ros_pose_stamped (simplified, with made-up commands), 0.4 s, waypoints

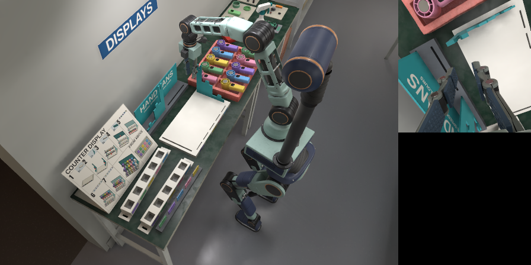R 540 30 211, 0 -1 -100, -100 0 0, 30. Base. Camera -217 889 1266, 37 -45 -81, -78 -63 0
pose: {position: {x: 0.5401, y: 0.0298, z: 0.2115}, orientation: {x: 0.706, y: -0.708, z: 0.003, w: 0.003}}
gripper: {position: 0.0300}
base: {forward: 0.0000, left: 0.0000, turn_left: 0.000}

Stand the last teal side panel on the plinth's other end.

pose: {position: {x: 0.5401, y: 0.0301, z: 0.2115}, orientation: {x: 0.707, y: -0.707, z: 0.004, w: 0.003}}
base: {forward: 0.0000, left: 0.0000, turn_left: 0.134}
